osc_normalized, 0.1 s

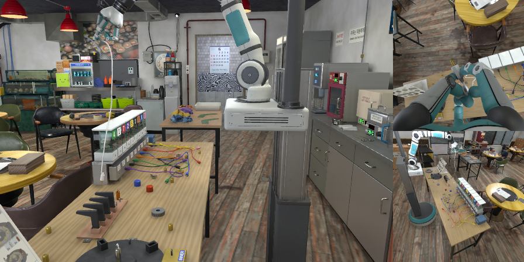R 737 -101 1546, 63 5 -77, -72 -31 -62, 39, tips 0 28 100, 14 -1 145, 16 22 108, -16 22 109, -13 -2 144. Base. Camera 141 1248 1418, 11 -97 -21, -99 -12 -1

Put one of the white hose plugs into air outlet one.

[0.014, 0.067, -0.136, 0.006, 0.012, 0.022, 0.51, 0.000, 0.000, 0.000, 0.000, 0.000, 0.000, 0.000, 0.000, 0.000, 0.000, 0.000, 0.000, 0.000, 0.000, 0.000, 0.000, 0.000, 0.000]
